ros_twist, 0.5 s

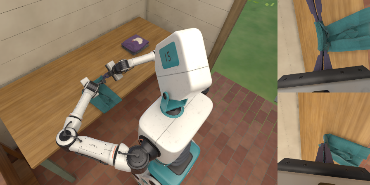R 655 -74 153, 65 16 -74, -75 2 -66, 4. L 658 78 153, 64 -19 -75, -76 2 -65, 4. Base. Camera -68 388 1053, 39 -46 -79, -74 -67 2

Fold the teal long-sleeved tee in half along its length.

right_twist: {linear: {x: -0.065, y: 0.001, z: -0.058}, angular: {x: 0.01, y: -0.08, z: 0.01}}
right_gripper: {position: 0.000}
left_twist: {linear: {x: -0.066, y: 0.000, z: -0.058}, angular: {x: 0.00, y: -0.08, z: 0.00}}
left_gripper: {position: 0.003}
cmd_vel: {linear: {x: 0.000, y: 0.000}, angular: {z: 0.000}}
